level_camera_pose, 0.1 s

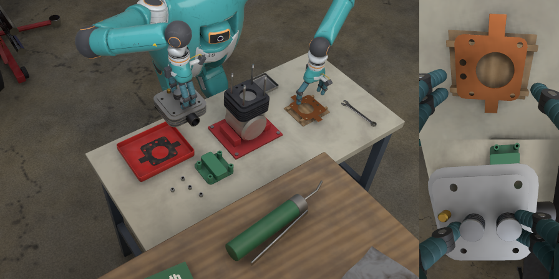R -94 1001 1058, -3 100 4, 55 5 -84, 56, tips 0 -38 145, 12 36 147, -12 35 147. L 383 1293 1367, 1 100 0, -84 0 -55, 95, tips 0 57 145, 12 -55 147, -12 -55 146. Base. Camera 1374, 0 75 66, 100 1 0
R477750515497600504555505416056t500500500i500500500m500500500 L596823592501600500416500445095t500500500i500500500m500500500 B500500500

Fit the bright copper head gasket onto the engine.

R477749515497600505555506416042t500527492i500477494m500479495 L596829592501600500417501445095i500500499
